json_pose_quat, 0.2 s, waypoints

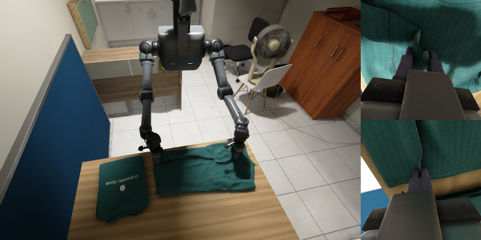R 687 -212 810, 9 1 -100, 99 11 9, 5. L 685 304 810, 10 1 -99, 99 11 10, 33. Base. Camera 1256 -118 1838, -66 6 -75, 9 100 1
{"right": {"position": [0.687, -0.212, 0.810], "rotation": [0.031, 0.666, 0.744, 0.033], "gripper": 0.005}, "left": {"position": [0.685, 0.304, 0.810], "rotation": [0.036, 0.668, 0.743, 0.038], "gripper": 0.033}, "base": [0.000, 0.000, 0.000]}

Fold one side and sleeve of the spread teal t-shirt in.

{"left": {"rotation": [0.036, 0.668, 0.742, 0.038], "gripper": 0.028}}
